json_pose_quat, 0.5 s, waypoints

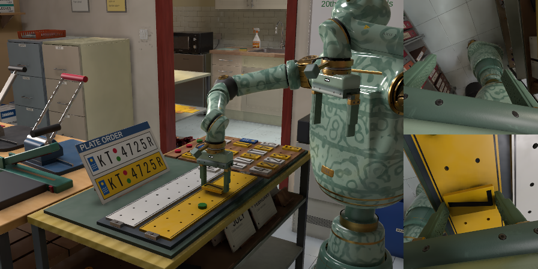R 470 -159 58, 0 1 -100, 56 -83 -1, 75. L 365 266 357, 0 0 -100, 0 -100 0, 110. Base. Camera 1031 1072 629, -37 -89 -28, -92 39 -1
{"right": {"position": [0.470, -0.159, 0.058], "rotation": [0.004, -0.956, -0.294, -0.002], "gripper": 0.075}, "left": {"position": [0.365, 0.266, 0.357], "rotation": [0.000, 1.000, 0.000, -0.001], "gripper": 0.110}, "base": [0.000, 0.000, 0.000]}

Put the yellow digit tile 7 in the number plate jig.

{"right": {"position": [0.469, -0.159, 0.054], "rotation": [0.004, -0.956, -0.293, -0.002], "gripper": 0.065}}
